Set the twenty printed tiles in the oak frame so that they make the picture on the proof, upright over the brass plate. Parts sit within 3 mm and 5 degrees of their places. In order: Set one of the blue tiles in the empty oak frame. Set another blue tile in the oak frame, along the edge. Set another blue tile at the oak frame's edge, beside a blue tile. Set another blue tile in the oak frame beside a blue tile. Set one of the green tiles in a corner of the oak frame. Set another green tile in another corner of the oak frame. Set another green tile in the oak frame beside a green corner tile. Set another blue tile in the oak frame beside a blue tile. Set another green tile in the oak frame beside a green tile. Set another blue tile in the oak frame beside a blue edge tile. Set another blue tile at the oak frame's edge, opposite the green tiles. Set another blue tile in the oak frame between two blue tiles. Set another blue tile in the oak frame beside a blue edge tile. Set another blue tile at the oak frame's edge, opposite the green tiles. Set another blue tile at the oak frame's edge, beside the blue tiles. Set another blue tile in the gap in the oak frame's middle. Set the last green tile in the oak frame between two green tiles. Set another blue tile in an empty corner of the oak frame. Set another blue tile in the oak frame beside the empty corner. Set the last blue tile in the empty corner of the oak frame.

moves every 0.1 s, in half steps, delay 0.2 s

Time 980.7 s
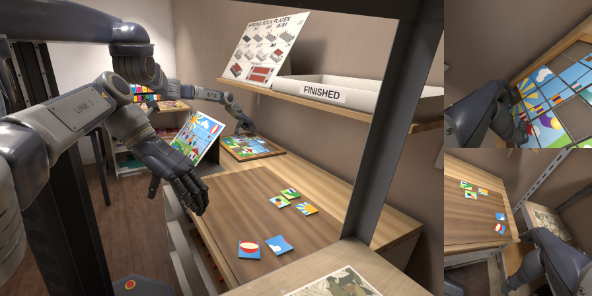C523 R476571350500600500596500473096t515488623i521606624m504606625r487607622l472604602e450527279 L537606551500600500407500463037t515488611i515418613m506456571r490459561l478460555e445539507

L552494393501514498500m500500501r500500502l501500502e519488501
L546496385501516498500r500500502
L539496382498516499500r500500502l501500502
L530496379498516499500
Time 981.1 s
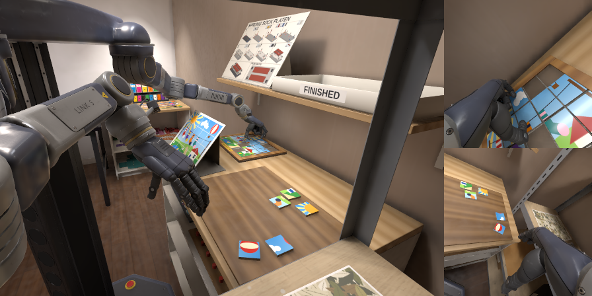C523 R476571350500600500596500473096t515488623i521606624m504606625r487607622l472604602e450527279 L549606529500600501404500472036t515488611i515418613m506457574r490459564l478461557e448537507

L521496378500518500500r500501501l500500502e521498495
L516498376500520500500e521496495
L511498376500522500500e524502492
L505498376500524500500e525506490
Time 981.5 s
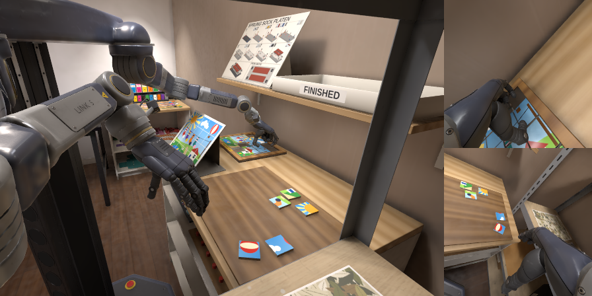C523 R476571350500600500596500473096t515488623i521606624m504606625r487607622l472604602e450527279 L555605503500600500401500485036t515488611i515418613m506457574r490460566l479461559e452537506

L501498377500524500500e528504489
L497498375498526499500
L495498375498530499500
L490498375500532500500e537508480
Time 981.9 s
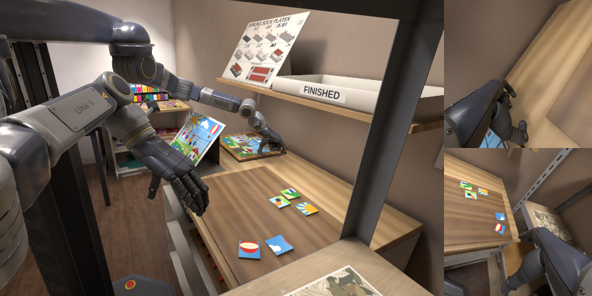C523 R476571350500600500596500473096t515488623i521606624m504606625r487607622l472604602e450527279 L557605475500600501400500503036t515488611i515418613m506457574r490460566l478461560e457538504

L488498376500534500500e542500479
L486500376499536502500e545500476
L483500377500540500500e548500473
L481500378500546500500e550498469
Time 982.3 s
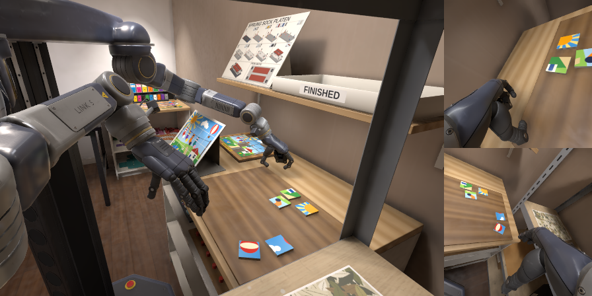C523 R476571350500600500596500473096t515488623i521606624m504606625r487607622l472604602e450527279 L555606448500600500404500528036t515488611i515418613m506457574r490460566l478461560e465539500

L478498379498550499500e552496464
L479498384498554499500e553494460
L478500396500556500500e553498455
L483500419500552500500e540502461
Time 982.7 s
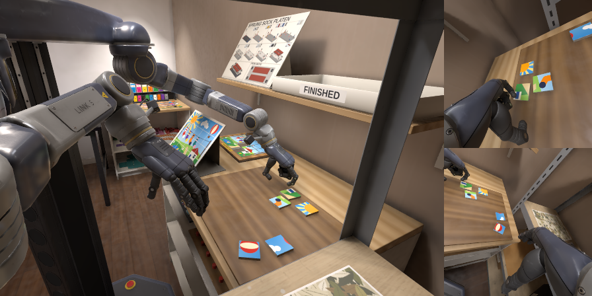C523 R476571350500600500596500473096t515488623i521606624m504606625r487607622l472604602e450527279 L551606420500600500420500561036t515488611i515418613m506457574r490460566l478461560e476539493

L487498442498542499500e527506467
L490498464498530499500e517508476
L492500480498520499500e510506484
L496502492e505506491
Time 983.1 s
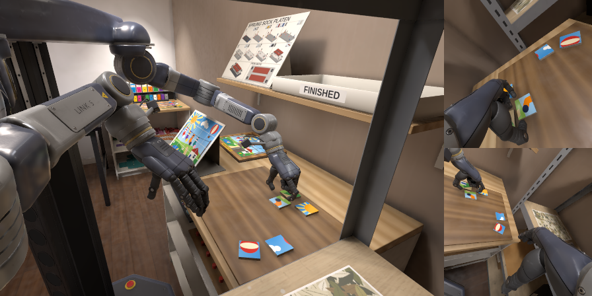C523 R476571350500600500596500473096t515488623i521606624m504606625r487607622l472604602e450527279 L548606404500600500447500585036t515488611i515418613m506457574r490460566l478461560e485539485

L498504499500502500500
hold
L498500499
L498500499
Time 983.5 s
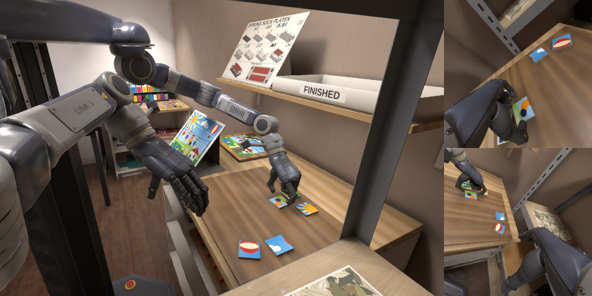C523 R476571350500600500596500473096t515488623i521606624m504606625r487607622l472604602e450528279 L548607402500600500453500588036t515488611i515418613m506457574r490460566l478461560e486540483

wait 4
L497500501
hold
hold
hold
L496508501
L494516498
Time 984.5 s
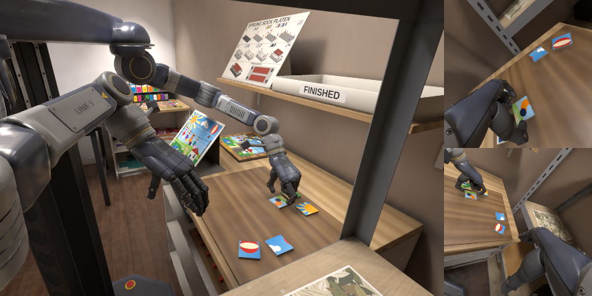C523 R476571350500600500596500473096t515488623i521606624m504606625r487607622l472604602e450528279 L548607402500600500452500588036t515488611i515418613m506457574r490460566l478461560e486540483

L496518499
L496516499
L498512499
L498506499
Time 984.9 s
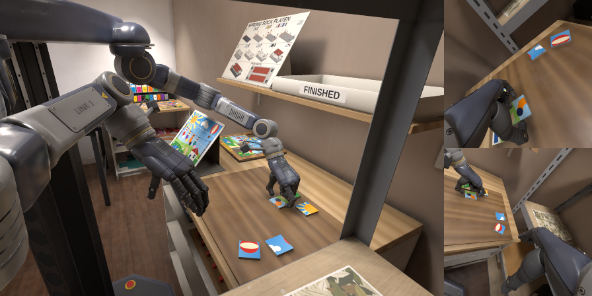C523 R476571350500600500596500473096t515488623i521606624m504606625r487607622l472604602e450528279 L547611402500600500452500588036t515488611i515418613m506457574r490460566l478461560e485542482

hold
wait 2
Lt501495495i501505494
hold
Lt501496496i501504496
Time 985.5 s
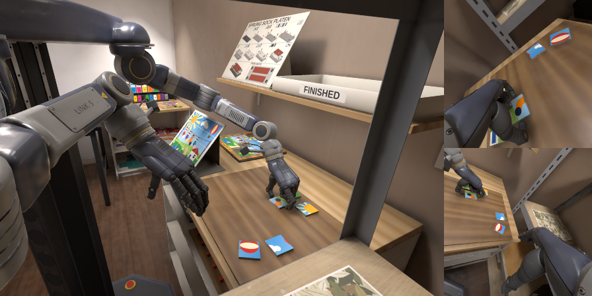C523 R476571350500600500596500473096t515488623i521606624m504606625r487607622l472604602e450528279 L547612402500600500452500588036t515488611i515418613m506457574r490460566l478461560e485543482

Lt500498499i500504499
Lt500498500i500502500
Lt500496500i500504499m500500497r500500497l501500497
L498498499
L498492499t500495499i501505499m500500497r500500497
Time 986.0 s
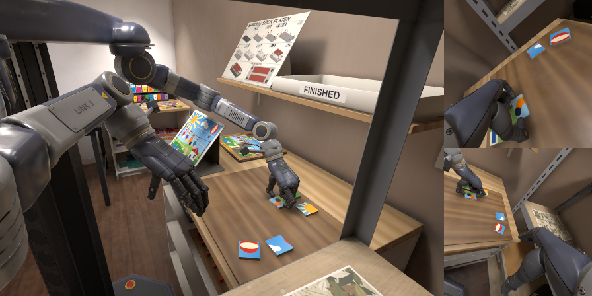C523 R476571350500600500596500473096t515488623i521606624m504606625r487607622l472604602e450528279 L547612402500600500452500588029t516483607i516423608m506457574r490460566l478461560e485543482

L498484499m500500497r500500497l500500498
L497472501m500500497l500500498
L504472508500496500500m500500497r500500497l500500498
L516480521500488500500m500500497l501499498
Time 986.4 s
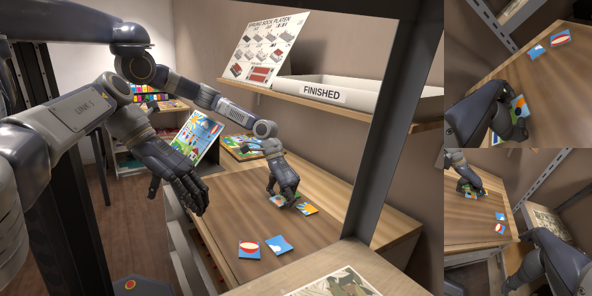C523 R476571350500600500596500473096t515488623i521606624m504606625r487607622l472604602e450528279 L547610402500600500452500588028t516483607i516423608m506456570r490460562l479461556e485542482

L528490540500476500500e498486512
L540496559500464500500m500499498r500499498l500499498e494484517
L549496575500452500500e489488517
L552496585500444500500e487490517
